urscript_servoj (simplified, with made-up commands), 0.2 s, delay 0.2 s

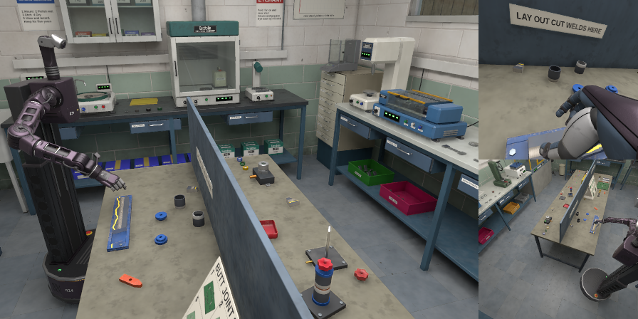R joints 27 74 -50 82 96 -22 19, 494 -404 101, 15 46 -88, 95 -31 1, 28, tips 12 12 104, 13 67 105, 5 37 63, -8 34 56, -17 33 50. Torso joints 784. Base. Camera 1122 -1700 812, -6 92 -40, 100 6 -1
servoj([0.4751, 1.2995, -0.8794, 1.4382, 1.6766, -0.3893, 0.3265])
rq_move(167)
set_thumb([0.012, 0.012, 0.104])
set_index([0.013, 0.067, 0.105])
set_middle([0.005, 0.037, 0.063])
set_ring([-0.008, 0.034, 0.056])
set_little([-0.017, 0.033, 0.050])
set_torso([0.784])
set_base([0.000, 0.000, 0.0000])

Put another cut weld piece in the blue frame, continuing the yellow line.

servoj([0.4810, 1.3002, -0.8849, 1.4447, 1.6572, -0.3893, 0.3466])
set_thumb([0.012, 0.011, 0.104])
set_index([0.012, 0.067, 0.105])
set_base([0.029, 0.070, -0.0506])
